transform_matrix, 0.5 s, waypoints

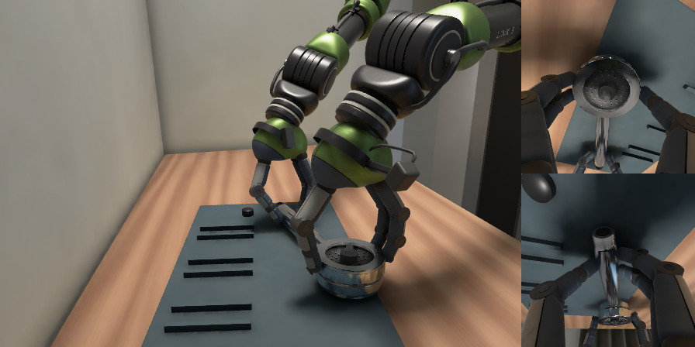R 527 192 36, -4 29 -96, -99 -14 0, 20, tips 0 -19 144, 12 17 146, -12 17 146. L 503 368 52, 0 0 -100, 99 14 0, 73, tips 0 45 145, 12 -46 146, -12 -46 146. Camera 671 728 268, -18 -94 -29, -98 19 -4
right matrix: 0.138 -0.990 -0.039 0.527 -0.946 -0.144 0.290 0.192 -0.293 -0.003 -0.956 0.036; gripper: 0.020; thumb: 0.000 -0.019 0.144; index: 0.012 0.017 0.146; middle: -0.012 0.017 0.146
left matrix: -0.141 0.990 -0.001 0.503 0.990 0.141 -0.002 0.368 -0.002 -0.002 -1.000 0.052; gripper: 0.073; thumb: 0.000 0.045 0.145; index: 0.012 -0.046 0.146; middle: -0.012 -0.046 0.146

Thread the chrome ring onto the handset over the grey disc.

right matrix: 0.150 -0.988 -0.045 0.527 -0.943 -0.157 0.295 0.191 -0.298 -0.002 -0.955 0.036; gripper: 0.004; thumb: 0.000 0.004 0.133; index: 0.012 -0.002 0.138; middle: -0.012 -0.002 0.138
left matrix: 0.163 0.987 0.004 0.502 0.987 -0.163 0.003 0.368 0.003 0.003 -1.000 0.051; gripper: 0.059; thumb: 0.000 0.022 0.142; index: 0.012 -0.025 0.144; middle: -0.012 -0.025 0.144
